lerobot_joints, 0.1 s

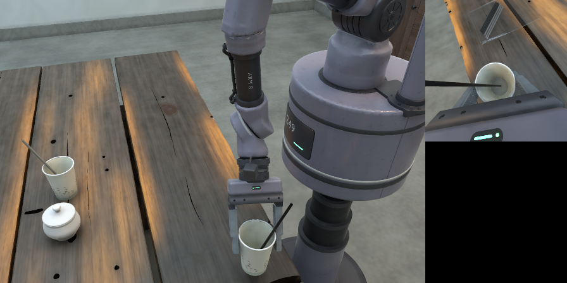R joints -17 61 128 118 44 -23, 352 229 857, 11 53 -84, 98 -22 -1, 79. Torso joints 257. Camera 589 703 1517, -23 -77 -59, -96 28 0
{"j1.pos": -17.0, "j2.pos": 60.8, "j3.pos": 127.8, "j4.pos": 117.7, "j5.pos": 43.9, "j6.pos": -23.1, "grip.pos": 72, "t1.pos": 257.0}

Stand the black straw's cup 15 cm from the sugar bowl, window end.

{"j1.pos": -14.0, "j2.pos": 60.1, "j3.pos": 122.8, "j4.pos": 114.9, "j5.pos": 40.0, "j6.pos": -15.0, "grip.pos": 72, "t1.pos": 257.0}
